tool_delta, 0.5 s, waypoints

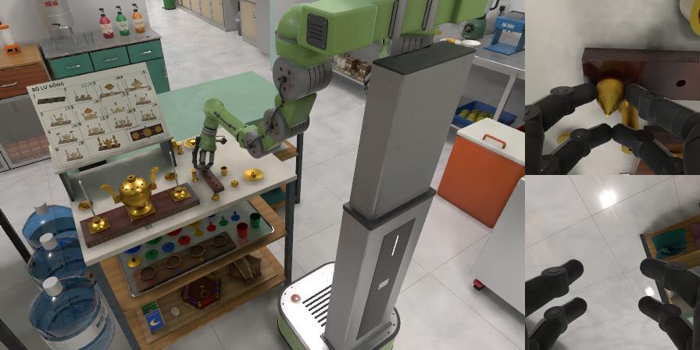R 489 668 1460, -3 97 24, -99 0 -13, 45, tips 18 -31 147, 18 31 147, -18 30 147, -18 -31 147. L -282 856 1181, -32 93 -20, 52 0 -85, 20, tips 18 16 147, 18 -20 147, -18 -7 143, -18 7 144. Base. Camera 901, -2 61 79, 100 3 0

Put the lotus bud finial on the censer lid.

R500500500500500500501t500500500i500500500m500500500r500500500 L492501483500500500485t500490497i500515495m500502499r500498499 B500500500
